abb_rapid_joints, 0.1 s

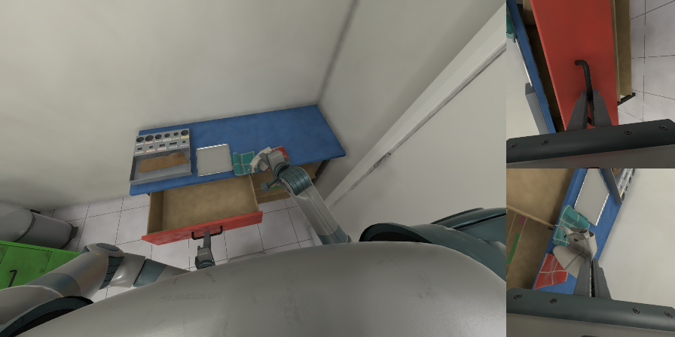R joints -6 14 -19 129 -1 -64 97, 553 -150 976, 81 17 -56, 52 24 82, 4. L joints 28 25 -125 92 -36 -91 -139, 346 164 693, 83 3 -56, -56 -1 -83, 12. Torso joints 897. Base. Head -12 58. Camera 123 -13 1607, 51 -11 -85, -21 -98 0
T_ROB_R: MoveAbsJ [-5.6,13.7,-19.3,128.8,-1.2,-63.9,97.4], vmax, fine, tool0;
T_ROB_R: g_MoveTo 4.0;
T_ROB_L: MoveAbsJ [27.8,25.1,-125.4,92.1,-36.1,-91.1,-138.5], vmax, fine, tool0;
T_ROB_L: g_MoveTo 11.8;
Set_torso [896.6];
Set_base [0.0,0.0,0.0];
Set_head [-12.0,58.1];

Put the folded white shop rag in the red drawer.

T_ROB_R: MoveAbsJ [-5.7,13.7,-19.2,128.9,-1.2,-63.9,97.4], vmax, fine, tool0;
T_ROB_R: g_MoveTo 6.5;
T_ROB_L: MoveAbsJ [26.7,25.1,-125.9,93.3,-36.7,-92.3,-138.9], vmax, fine, tool0;
T_ROB_L: g_MoveTo 0.0;
Set_base [0.1,0.0,0.0];
